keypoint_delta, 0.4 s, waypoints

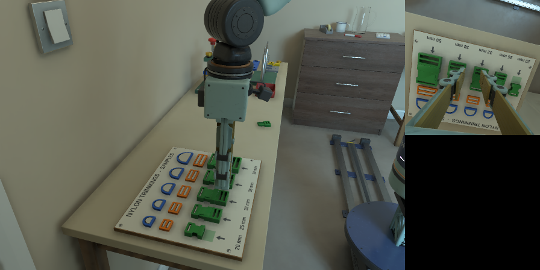R 52 415 569, -1 100 -2, -19 -2 -98, 39. Camera 484, 0 48 88, 100 -1 0

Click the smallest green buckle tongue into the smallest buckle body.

R564500629497499505508502504
